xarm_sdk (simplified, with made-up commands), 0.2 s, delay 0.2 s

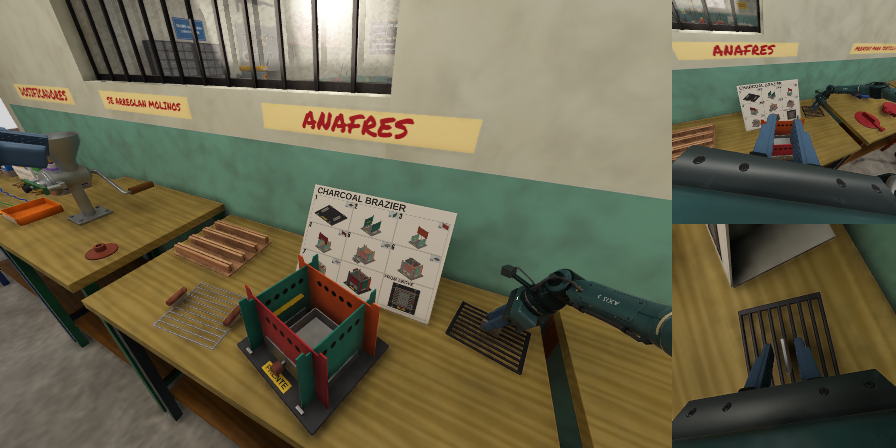R 574 -437 50, 33 36 -88, 74 -67 0, 30. L 401 283 561, 56 -76 -32, -82 -55 -13, 22. Base. Camera 119 -5 636, 86 -5 -52, -5 -100 0
right.set_servo_cartesian([573.9, -437.3, 49.7, 180.0, -28.9, 47.8])
right.set_gripper_position(231)
left.set_servo_cartesian([400.9, 282.6, 561.1, -157.6, -69.6, -77.4])
left.set_gripper_position(171)
base.move(0.0, 0.0, 0.0)

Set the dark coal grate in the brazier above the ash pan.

right.set_servo_cartesian([573.5, -436.7, 26.1, 180.0, -28.9, 47.3])
left.set_servo_cartesian([400.7, 282.6, 561.2, -157.5, -69.6, -77.5])
base.move(-0.2, 0.3, 0.0)
